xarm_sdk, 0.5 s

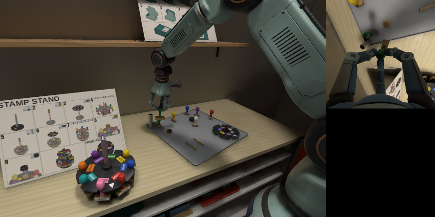R 585 -19 168, 20 -13 -97, -59 77 -23, 18, tips 0 -17 146, 15 8 146, -15 9 146. Base. Camera 21 451 493, 69 -60 -41, -65 -76 3
arm.set_servo_cartesian([585.0, -19.5, 168.2, -166.6, 4.5, -141.5])
arm.set_gripper_position(109)
arm.move_thumb(0.0, -16.9, 145.9)
arm.move_index(15.0, 8.5, 145.9)
arm.move_middle(-14.8, 8.8, 145.6)
base.move(0.0, 0.0, 0.0)

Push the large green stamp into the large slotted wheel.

arm.set_servo_cartesian([563.2, 116.7, 146.4, -166.7, 4.5, -142.0])
arm.set_gripper_position(21)
arm.move_thumb(0.0, -7.4, 141.3)
arm.move_index(0.0, 1.5, 137.9)
arm.move_middle(-1.9, 1.3, 138.6)
